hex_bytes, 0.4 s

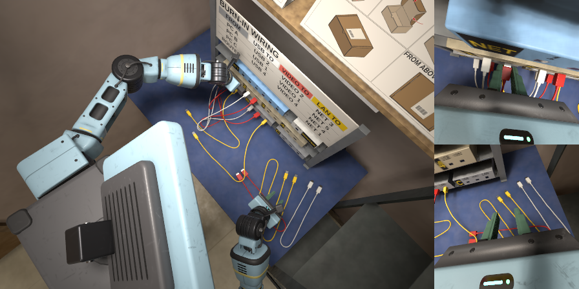R 228 1022 85, 58 65 49, 66 -2 -75, 33. L 79 1033 585, 36 87 32, 65 1 -76, 19. Base. Camera 1166, 0 96 28, 100 0 0

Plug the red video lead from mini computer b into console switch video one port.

800800800800800800B357E57F97BD7F18057F2FFF800800800
